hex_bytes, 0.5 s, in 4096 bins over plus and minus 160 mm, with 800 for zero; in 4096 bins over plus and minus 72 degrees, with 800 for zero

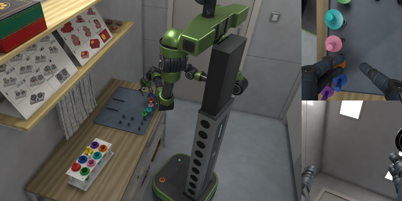R 222 771 1589, -15 -98 13, 76 -20 -62, 126, tips 0 -75 146, 12 74 147, -12 74 147. L -27 1209 1560, 0 100 -1, -96 0 27, 27, tips 0 23 146, 12 -22 147, -12 -22 147. Base. Camera 2122, 1 63 78, 100 -1 0

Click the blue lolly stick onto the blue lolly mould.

7F67FC7FE8027FE80000080080080080080080080080080047671B8658058098FDC7F800800800800800800800800800800800800
